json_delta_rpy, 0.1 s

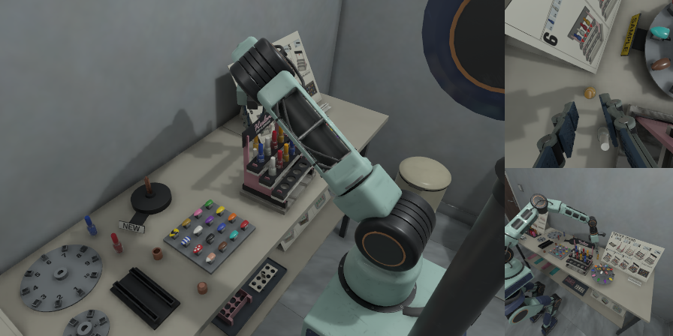R 585 -335 115, 12 -20 -97, -85 -53 1, 33. Base. Camera -22 472 796, 46 -60 -65, -79 -61 0

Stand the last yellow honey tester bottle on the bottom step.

{"arm": {"position": {"x": 0.3, "y": -1.9, "z": -3.3}, "rotation": {"roll": 0.2, "pitch": -0.3, "yaw": -0.6}}}
